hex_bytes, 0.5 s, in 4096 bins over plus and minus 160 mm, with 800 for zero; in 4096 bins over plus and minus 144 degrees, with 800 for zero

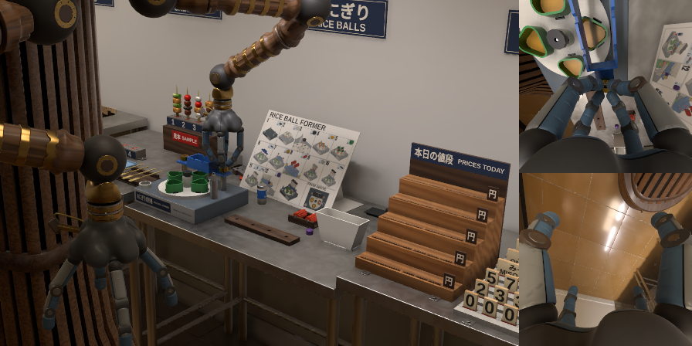R -261 643 1114, 0 100 0, 92 0 39, 195, tips 0 -110 179, 109 0 179, 0 109 179, -109 0 179. L -116 721 2211, 0 100 0, 7 0 100, 14, tips 0 17 179, 17 0 179, 0 -17 179, -16 0 178. Base. Camera 883, 0 33 95, 100 -1 0

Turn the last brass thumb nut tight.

8037FC7FE80080080000080080080080080080080080080080080080080A7FF87A8007FC785ED98008008008008008008008008008008008008008007FF
